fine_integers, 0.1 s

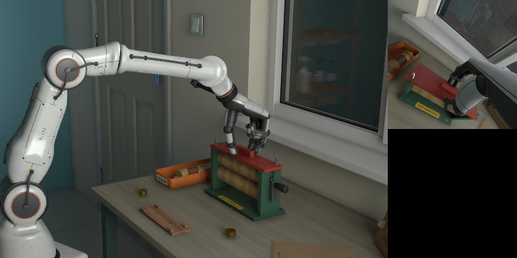R 653 -314 940, 2 -2 -100, 92 -38 2, 49, tips 22 28 176, 34 99 178, 9 99 178, -14 58 91, -31 57 81. Base. Camera -837 -1188 1485, 78 56 -27, 58 -81 1
65282,-31395,94030,25898,17331,18,4894,2162,2848,17580,3396,9866,17776,880,9879,17762,-1445,5804,9069,-3093,5694,8072,0,0,0

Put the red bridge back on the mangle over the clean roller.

65329,-31358,95520,25901,17328,16,4444,2150,3308,17676,3397,9925,17786,874,9843,17766,-1447,5769,9297,-3091,5667,8190,13,-7,1
